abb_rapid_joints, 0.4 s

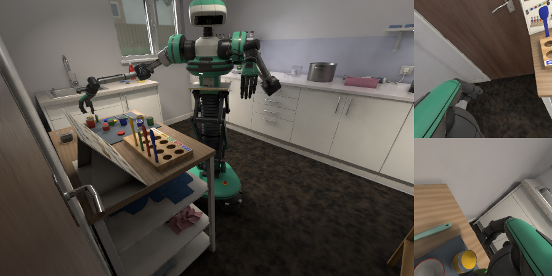R joints 5 61 11 59 24 -71 67, 327 -781 944, 0 0 -100, -5 -100 0, 53, tips 15 13 124, 24 81 125, 7 81 125, -10 40 66, -21 39 60. L joints 19 40 0 132 39 -104 27, 419 267 1128, 0 0 -100, -100 0 0, 96, tips 15 12 123, 21 -106 124, 4 -106 125, -13 -107 122, -28 -104 102. Torso joints 377. Base. Camera 1315 304 1347, -86 -22 -46, -23 97 -3
T_ROB_R: MoveAbsJ [5.3,61.4,11.0,59.0,23.8,-71.0,67.3], vmax, fine, tool0;
T_ROB_R: g_MoveTo 53.2;
T_ROB_R: Set_thumb [14.8,12.6,124.3];
T_ROB_R: Set_index [23.8,80.7,125.2];
T_ROB_R: Set_middle [6.6,80.7,125.5];
T_ROB_R: Set_ring [-9.8,40.4,66.2];
T_ROB_R: Set_little [-21.1,38.9,59.8];
T_ROB_L: MoveAbsJ [18.8,40.3,0.4,132.4,39.3,-104.0,26.6], vmax, fine, tool0;
T_ROB_L: g_MoveTo 96.0;
T_ROB_L: Set_thumb [15.0,12.0,123.1];
T_ROB_L: Set_index [21.1,-105.7,124.2];
T_ROB_L: Set_middle [4.0,-106.2,125.3];
T_ROB_L: Set_ring [-12.6,-106.9,121.5];
T_ROB_L: Set_little [-28.2,-104.4,102.2];
Set_torso [376.5];
Set_base [0.0,0.0,0.0];

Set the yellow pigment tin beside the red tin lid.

T_ROB_R: MoveAbsJ [8.8,58.7,7.6,54.8,21.3,-67.7,68.0], vmax, fine, tool0;
T_ROB_R: g_MoveTo 52.6;
T_ROB_R: Set_thumb [15.5,13.0,124.3];
T_ROB_R: Set_index [23.7,80.5,125.1];
T_ROB_R: Set_ring [-9.9,40.3,65.5];
T_ROB_R: Set_little [-20.8,38.8,59.8];
